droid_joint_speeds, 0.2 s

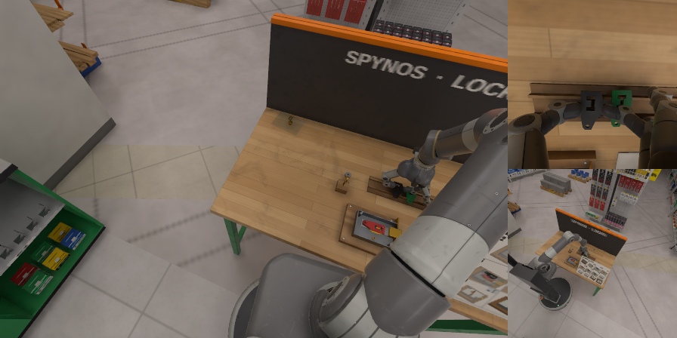R joints 30 56 9 89 -28 41 74, 612 -249 876, 0 -4 -100, -11 -99 4, 30, tips 0 -28 158, 30 101 173, 0 25 160, -30 106 171. Torso joints 879. Base. Head 17 58. Camera 7 177 1735, 51 16 -84, 29 -96 0

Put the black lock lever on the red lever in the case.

[-0.01, -0.31, -0.05, 0.33, 0.14, -0.19, 0.27, 0.90, 0.000, 0.000, 0.000, 0.000, 0.000, 0.000, 0.000, 0.000, 0.000, 0.000, -0.008, 0.004, 0.000, 0.000, 0.000, 0.00, 0.00, 0.00]
